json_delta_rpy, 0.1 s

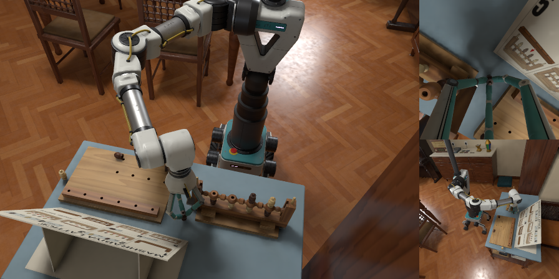R 700 -171 842, 9 5 -99, 4 -100 -5, 9, tips 0 -10 199, 11 7 199, -8 4 199. Base. Camera 1143 -52 1758, -63 -8 -77, -18 98 5

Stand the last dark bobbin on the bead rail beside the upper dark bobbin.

{"arm": {"position": {"x": 0.1, "y": -0.6, "z": 0.7}, "grip": 0.00, "middle": {"middle_x": 1.4, "middle_y": 0.0, "middle_z": -0.6}}}
